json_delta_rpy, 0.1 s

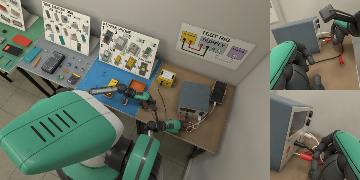R 369 -319 838, 49 -38 -79, 14 -86 50, 0, tips 18 38 106, 20 52 108, 7 44 63, -10 43 56, -22 42 51. L 386 -115 850, -24 -58 -78, -43 78 -45, 13, tips 17 -27 107, 17 -67 108, 6 -43 73, -10 -40 66, -22 -39 59. Base. Camera -41 -230 1988, 40 20 -89, 38 -92 -4

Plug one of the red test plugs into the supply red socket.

{"right": {"position": {"x": 4.8, "y": 0.4, "z": 0.7}, "rotation": {"roll": -0.3, "pitch": 1.2, "yaw": -1.8}}}
